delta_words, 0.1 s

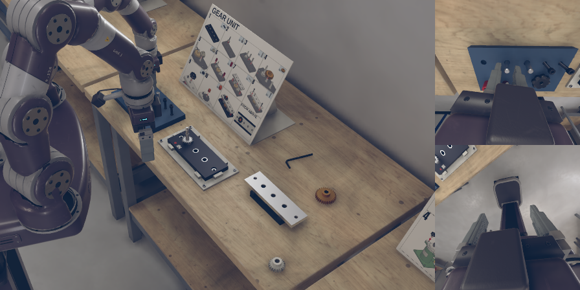R -171 920 994, 0 100 0, 27 0 -96, 94. L -227 1193 1578, 0 100 0, 43 0 -90, 28. Base. Camera 1256, 0 68 73, 100 0 0

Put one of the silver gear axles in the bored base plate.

R right 0 L down 10 tipaway 0 B500500500
